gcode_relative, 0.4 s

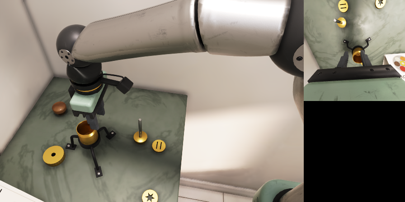R 593 -121 1015, 0 0 -100, 0 100 0, 38. Camera 405 208 1492, 9 -65 -75, -99 -17 2

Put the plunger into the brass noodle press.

G91 G1 X-72.7 Y-37.4 Z0.2
